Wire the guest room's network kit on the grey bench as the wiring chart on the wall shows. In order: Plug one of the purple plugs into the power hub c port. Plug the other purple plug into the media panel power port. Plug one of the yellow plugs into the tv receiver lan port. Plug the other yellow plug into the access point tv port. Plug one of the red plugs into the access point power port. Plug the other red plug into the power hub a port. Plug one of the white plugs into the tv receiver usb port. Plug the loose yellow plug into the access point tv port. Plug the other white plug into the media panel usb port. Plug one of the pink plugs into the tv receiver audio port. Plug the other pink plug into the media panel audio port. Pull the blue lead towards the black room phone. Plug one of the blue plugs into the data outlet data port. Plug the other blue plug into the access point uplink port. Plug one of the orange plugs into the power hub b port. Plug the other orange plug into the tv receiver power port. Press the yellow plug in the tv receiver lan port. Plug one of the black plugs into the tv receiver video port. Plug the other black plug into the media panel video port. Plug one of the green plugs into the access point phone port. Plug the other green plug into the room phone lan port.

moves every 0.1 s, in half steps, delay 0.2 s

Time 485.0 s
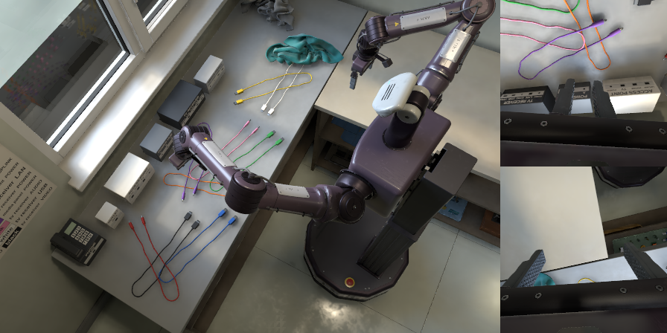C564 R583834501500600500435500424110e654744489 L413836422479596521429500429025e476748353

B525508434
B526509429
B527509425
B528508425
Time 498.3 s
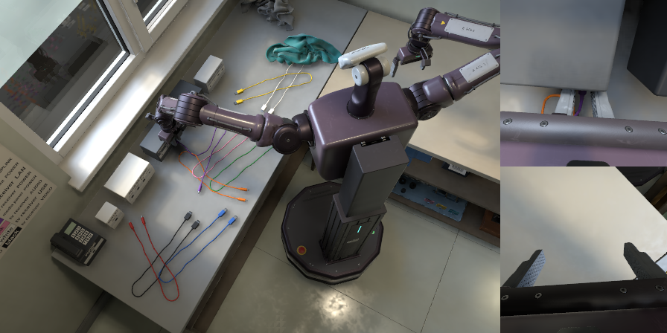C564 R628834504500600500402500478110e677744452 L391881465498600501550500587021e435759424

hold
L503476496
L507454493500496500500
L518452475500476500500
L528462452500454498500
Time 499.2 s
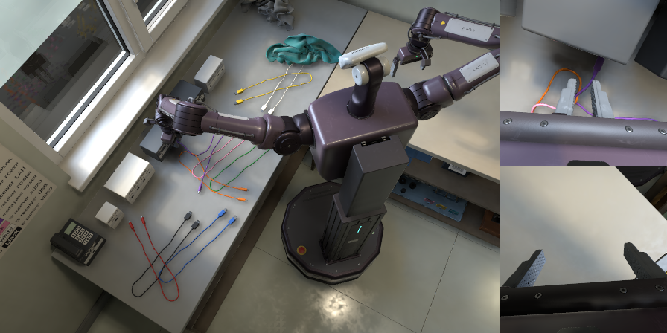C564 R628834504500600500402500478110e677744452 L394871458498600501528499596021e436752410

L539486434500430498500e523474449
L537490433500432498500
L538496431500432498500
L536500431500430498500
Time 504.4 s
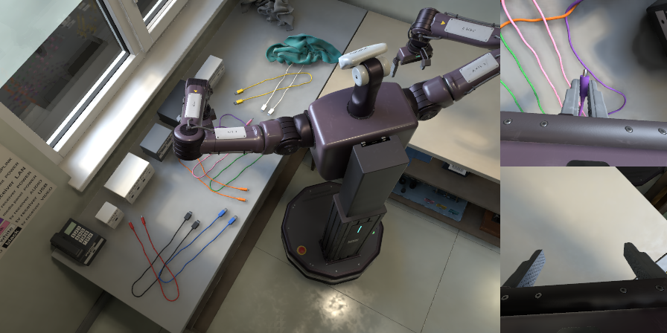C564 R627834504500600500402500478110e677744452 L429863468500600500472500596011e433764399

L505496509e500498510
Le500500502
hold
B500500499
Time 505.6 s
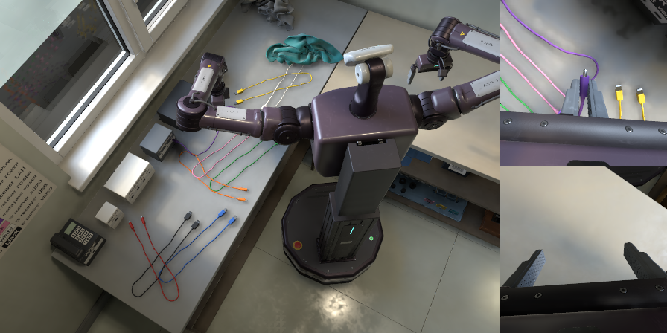C564 R644834491500600500400500496110e683744433 L444863495500600500498500600011e433766425

hold
hold
hold
hold
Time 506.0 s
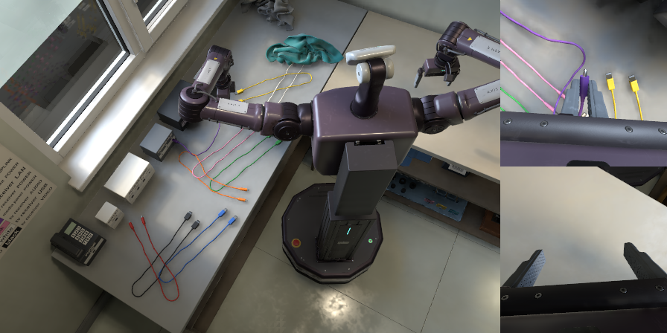C564 R647834487500600500400500501110e684744425 L447863501500600500503500600011e434766433

hold
hold
L496504512500508500500
L491510531500520500500
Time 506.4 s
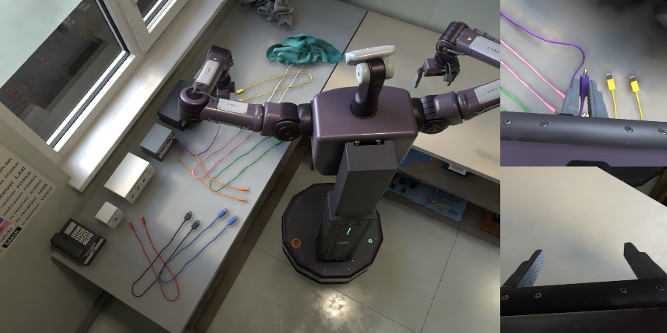C564 R647834487500600500400500500110e684744425 L447863500500600500503500600011e434766433

L483518554500532500500
L479524576502542502500
L475532587502550502500
L473536587502548502500
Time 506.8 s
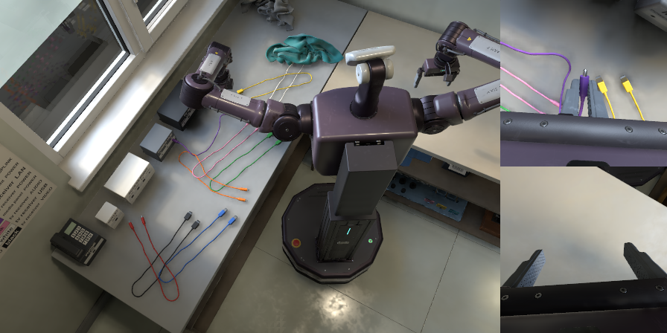C564 R647834487500600500400500500110e684744425 L445866510500600500521500598011e438761442

L471540564504534503500
L469540539504518501500
L470534519
L476524510
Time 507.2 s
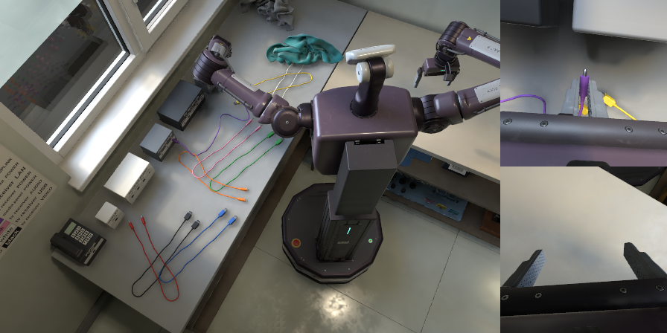C564 R647834487500600500400500501110e684744425 L439876527499600500549501587011e448760463

L487512504
hold
hold
hold
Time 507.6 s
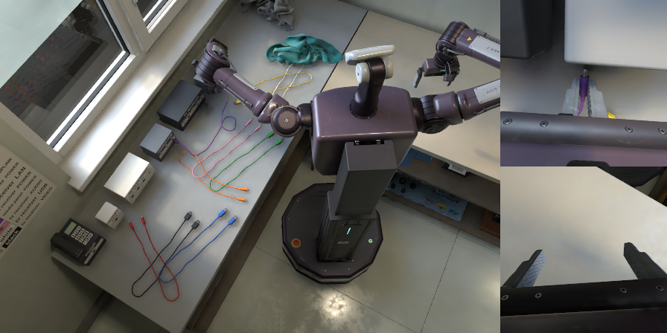C564 R647834487500600500400500500110e684744425 L435880529499600501550500586011e449765468

hold
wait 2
L498498498
hold
hold
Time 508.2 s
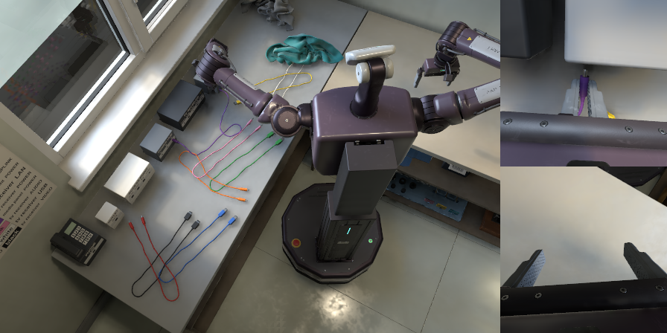C564 R647834487500600500400500500110e684744425 L435880529499600501550500586011e449765467

hold
L500498500
L496498501
L493498503
L491498505
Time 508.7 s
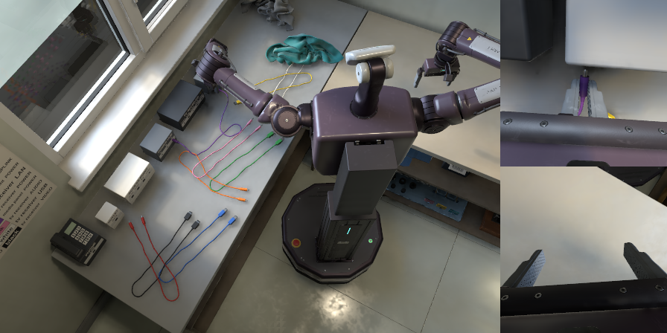C564 R647834487500600500400500500110e684744425 L434880529499600501550500586011e449765468

L491498505
L491498505
L491498505500500502500
L491498503
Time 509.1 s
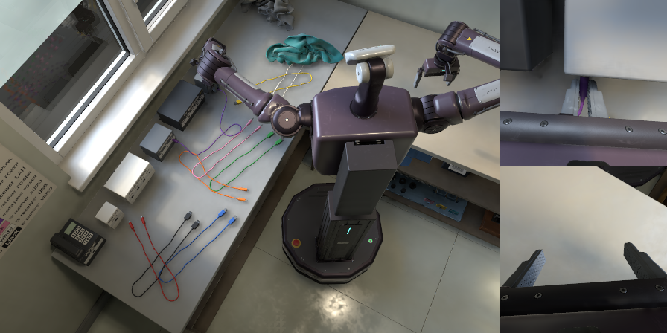C564 R647834487500600500400500500110e684744425 L433880531499600501550500586011e450766469

L491498503502500502500
L489498504
L487500506502500502500e510504514
L487500508e512498512
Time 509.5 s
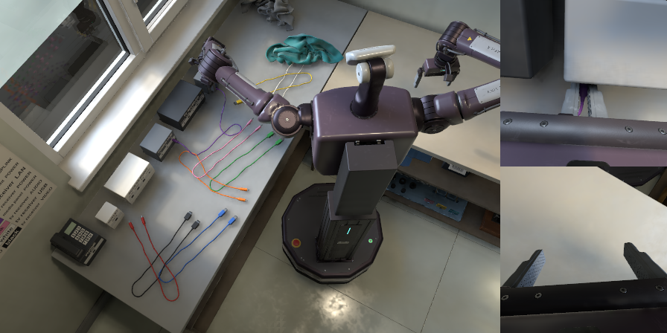C564 R647834487500600500400500500110e684744425 L431880531498600501550500586011e451766470

L484500510503500505500e512496512
L480500511e510500512
Le509500510
L489500506
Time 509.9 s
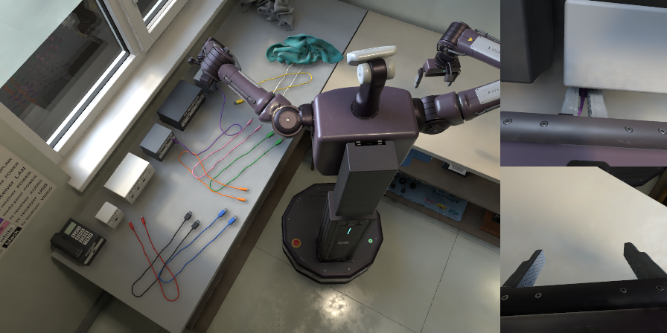C564 R648834487500600500400500501110e684744425 L430880532497600501550501586011e453766472

L496498501502500500500
L500498500
L505498497500500498500
hold
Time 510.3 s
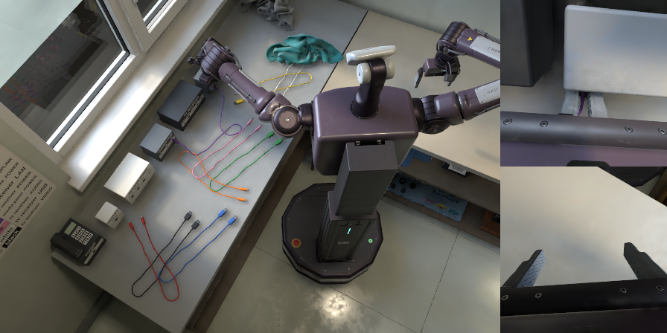C564 R647834487500600500400500500110e684744425 L429881533497600501550501586011e453765472

L505498497
hold
hold
L505498497500500498510
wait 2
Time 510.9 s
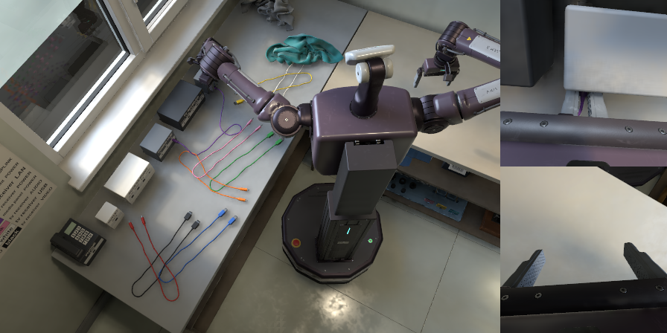C564 R647834487500600500400500500110e684744425 L429881533497600501550500586011e453765472

hold
hold
hold
hold
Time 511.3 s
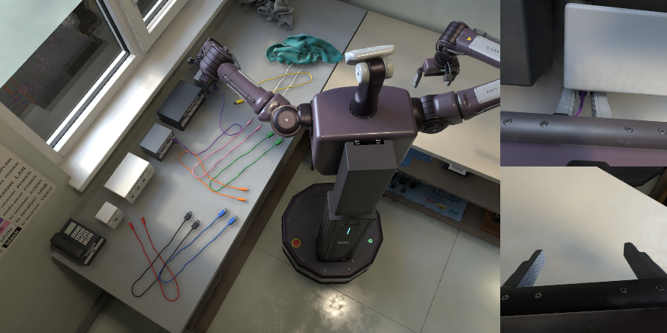C564 R647834487500600500400500501110e684744425 L429881532498600502550500586021e453765472

hold
L502478498
L507458497500496500503
L527448494500478500500
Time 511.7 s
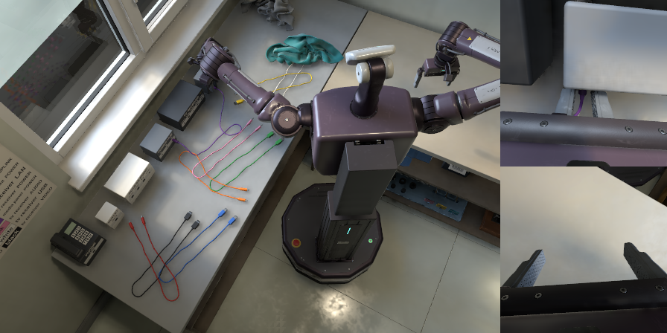C564 R647834487500600500400500501110e684744425 L430880532498600501550500586021e453765472

L548452494498458500505
L563460496498444498500
L570470495499436496500
L572482496500434498500
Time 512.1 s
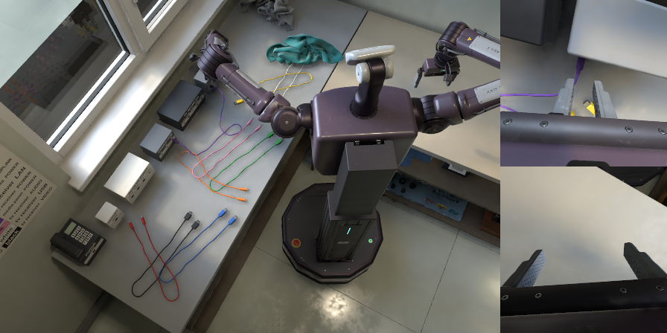C564 R647834487500600500400500500110e684744425 L437870532498600501530500595026e452758468

L572494496500434498500
L566504495500438498500
L558508495498448500500
L543506497498462500500
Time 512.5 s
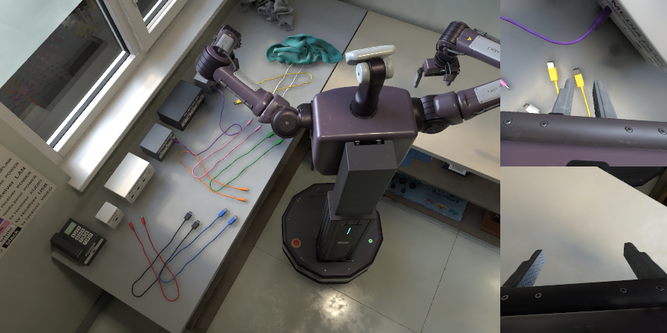C564 R647834487500600500400500500110e684744425 L453867531500600501480499598026e450757465

L527504498500476500500
L511502498500488498500
L503500496
L500500498500500500500
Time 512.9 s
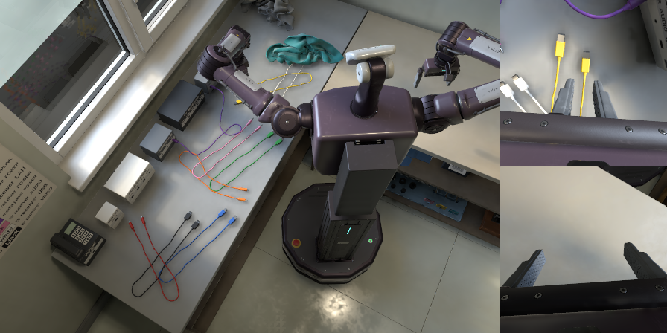C564 R647834487500600500400500500110e684744425 L461868531499600500456500590026e451759467

L500498498
L500500498
L496518499
L494538499
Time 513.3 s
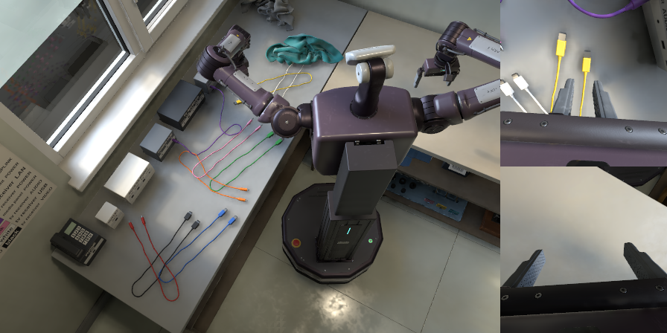C564 R647834487500600500400500500110e684744425 L461869531500600500455500589026e451759467

L492556499502500500500
L492564501
L496558499e523516532
L500544500e535496536
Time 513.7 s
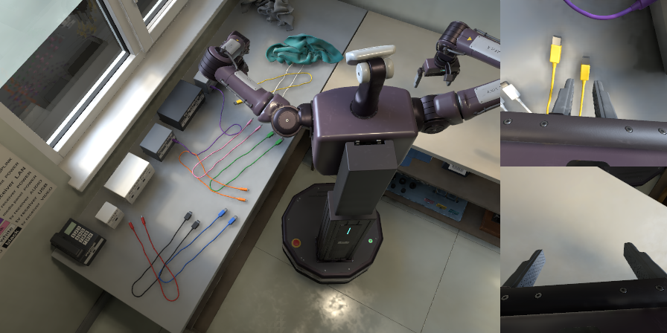C564 R647834487500600500400500500110e684744425 L460877531500600500455500589026e451763469

L500528498e535490532
L501518496e530490525
L500508498e518496515
L500502498
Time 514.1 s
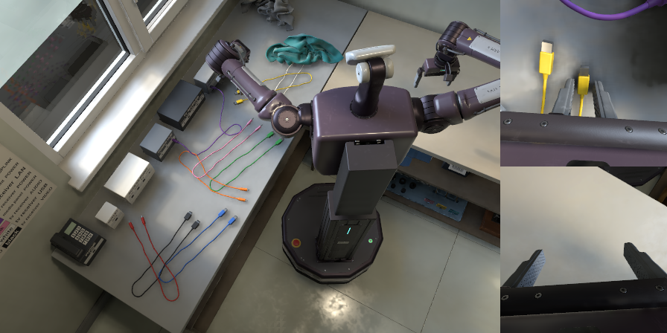C564 R647834487500600500400500501110e684744425 L459888531500600500455500589026e457764476

hold
L500498498500500500474
hold
hold
hold
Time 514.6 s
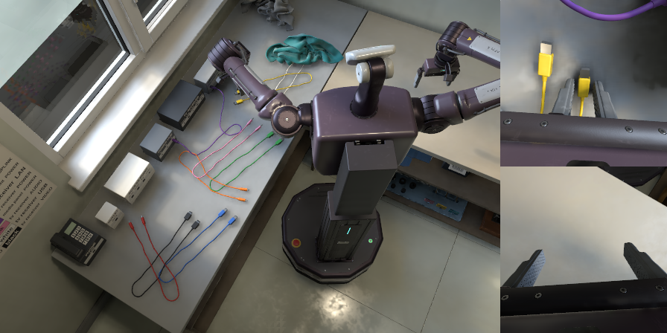C564 R647834487500600500400500500110e684744425 L459889531500600500455500589026e459763477

hold
hold
hold
hold
L500478498
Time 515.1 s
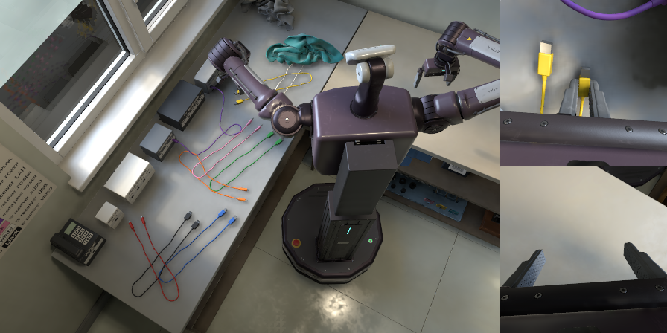C564 R647834487500600500400500500110e684744425 L459889531500600500455500589014e459763478

L497454493500502500500
L483432479500512500500
L468424458500524500500
L450440437500536500500
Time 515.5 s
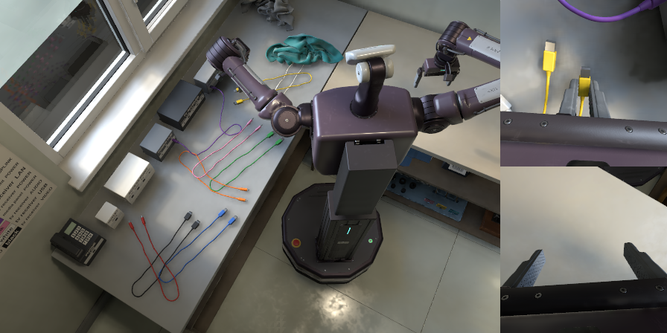C564 R647834487500600500400500500110e684744425 L459882530500600500457500590014e459760476

L434462422500546500500
L425478415498552500500e481466444
L425486415498554502500e490468450
L427492415500554502500e491474454
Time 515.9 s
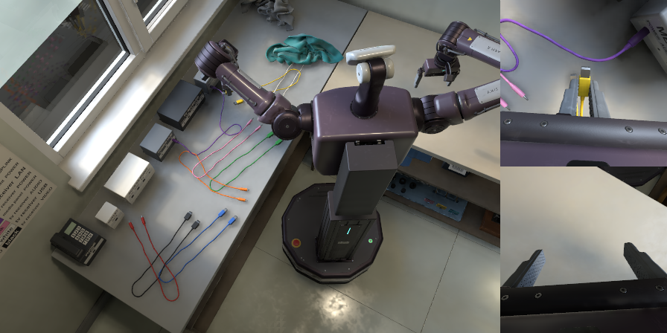C564 R647834487500600500400500500110e684744425 L446871516500600501486499599014e452749461

L427500413500554502500e492480460
L425508413500552502500e495486471
L426516419500550502500
L432530446500538502500
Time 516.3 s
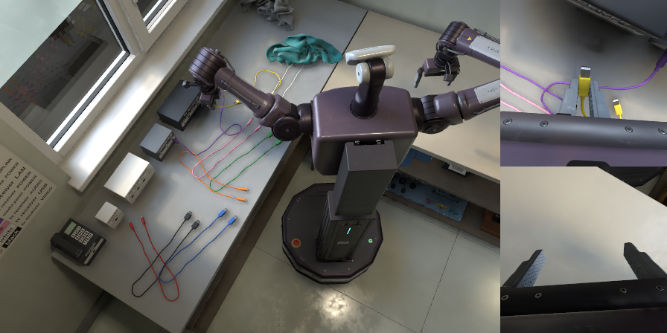C564 R647834487500600500400500501110e684744425 L429870498499600501527500596014e450742450

L443540476500522502500
L460538497500510502500
L474530508502504502500
L489514504
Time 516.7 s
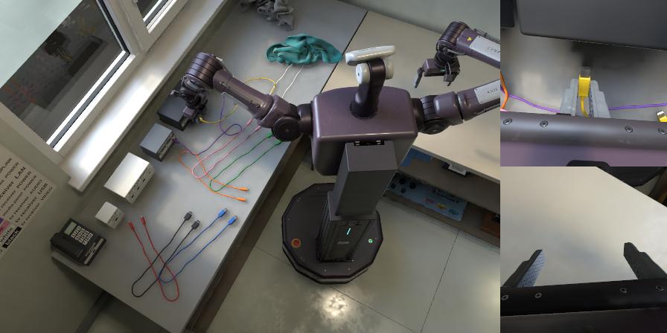C564 R647834487500600500400500501110e684744425 L415877488499600500549500587014e447746449

L498502500
hold
hold
hold
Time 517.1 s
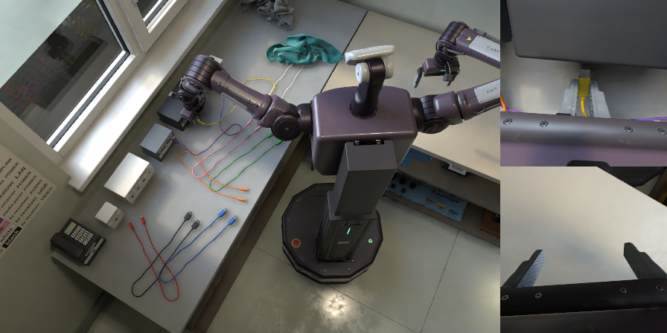C564 R647834487500600500400500500110e684744425 L412881490498600501550500586014e445750451

hold
L502498498
L504498501
hold
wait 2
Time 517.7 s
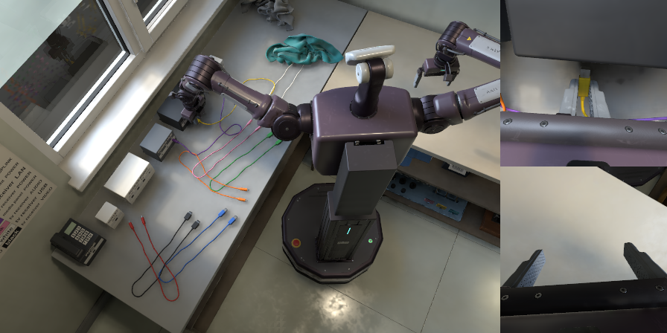C564 R647834487500600500400500500110e684744425 L413881490498600501550500586014e445750451

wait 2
L498496498
L494496499
L491498503
L491498503
L491496503
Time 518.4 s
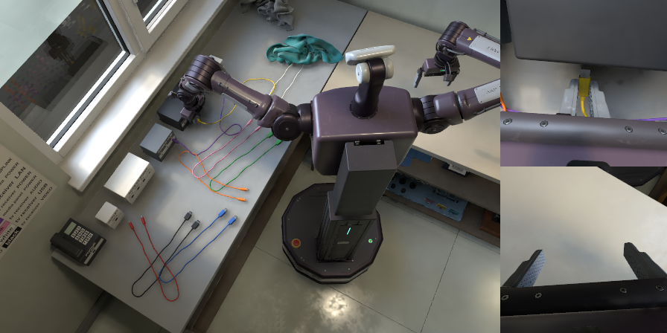C564 R647834487500600500400500500110e684744425 L412880490498600501550500586014e445750451

L491496503
L491498505
L491498505
L489498502
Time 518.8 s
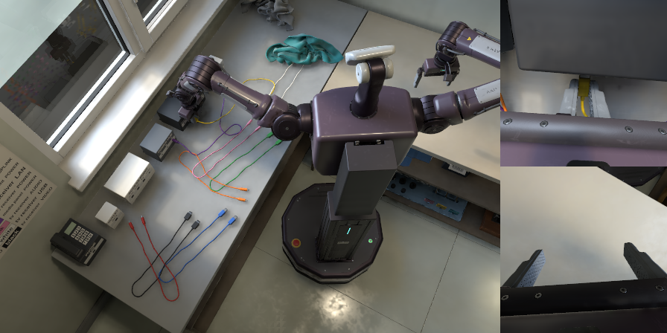C564 R647834487500600500400500500110e684744425 L410880491498600501550500586014e445751451

L489498502502500502500
L491498505
L487498506
L485498508502500502500
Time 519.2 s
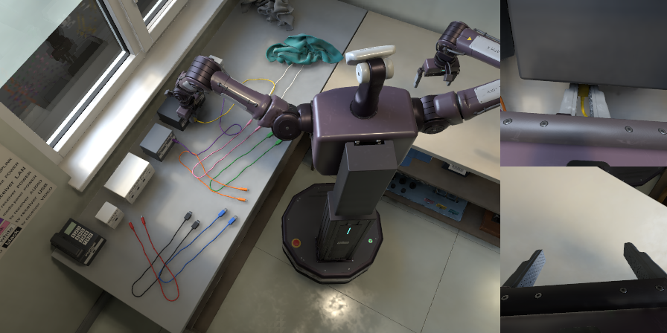C564 R647834487500600500400500500110e684744425 L408881492498600501550500586014e444753452

L485498508503500505500
L482498509
L478498511503500507500
L482498509503500505500
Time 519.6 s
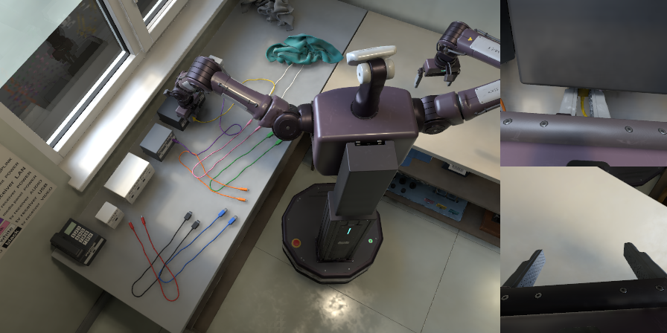C564 R648834487500600500400500500110e684744425 L407881493498600502550500586014e444754452

L491498505502500502500
L496496501
L500496498500500500500
L503496496
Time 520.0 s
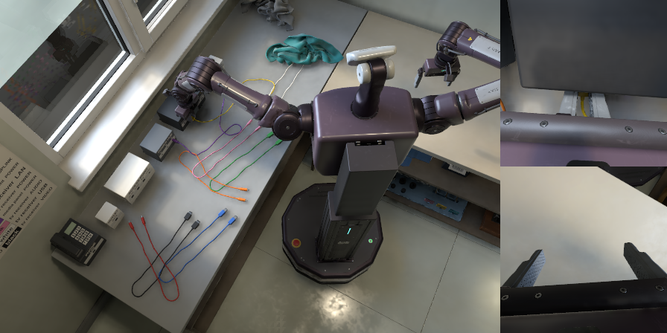C564 R648834487500600500400500500110e684744425 L406881493497600502550500586014e444754453

hold
hold
L503496496500500500510
L503496496500500500509
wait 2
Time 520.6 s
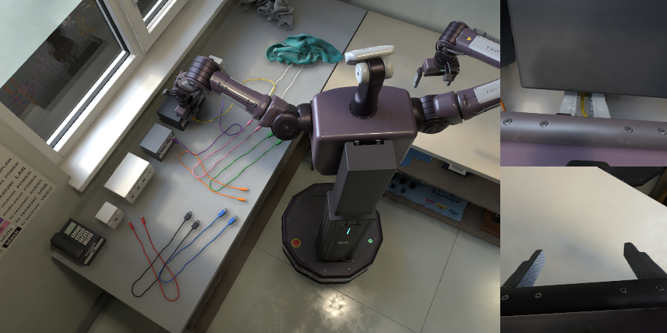C564 R647834487500600500400500501110e684744425 L406880493498600501550500586014e444754452

hold
hold
L502498500
hold
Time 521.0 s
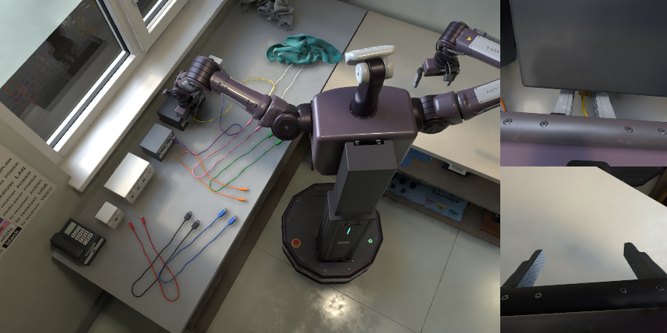C564 R647834487500600500400500500110e684744425 L406880493498600501550500586023e444753452

hold
hold
L505476497
L512452500500496500500
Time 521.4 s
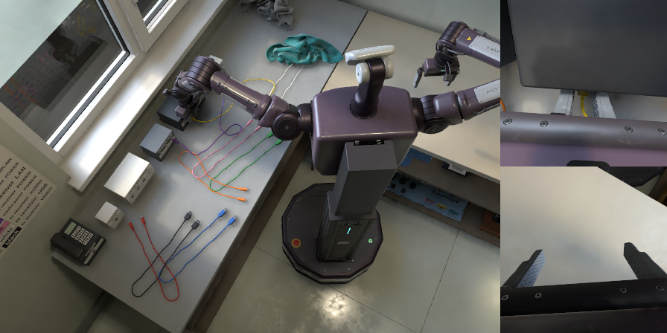C564 R647834487500600500400500500110e684744425 L406880493498600501550500586023e444753452

L546448518500480500500e521458495
L584456534500462498503e520464499
L604464548500452498500e516476503
L607472550498448498504e513486508
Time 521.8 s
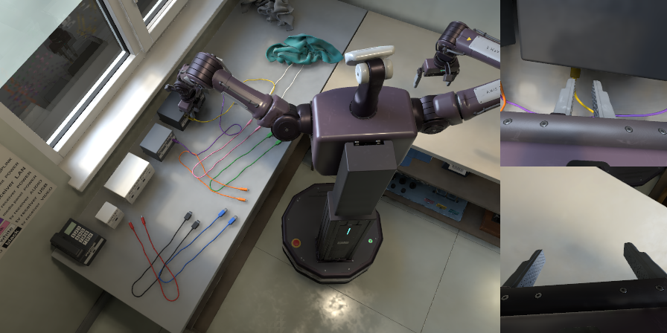C564 R647834487500600500400500501110e684744425 L413872496498600501541500591023e447747451

L609484551498448498500e509498518
L609494551500448498500e508508528
L607502550500448498500e510514536
L602508547500452498500e513518543
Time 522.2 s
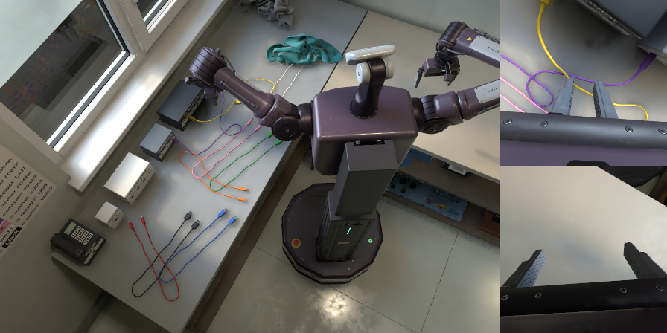C564 R647834487500600500400500501110e684744425 L437867507499600500502500600027e450743452

L579508535500462498500
L551506523500474498500
L525502510500488498500
L508500501500496500500
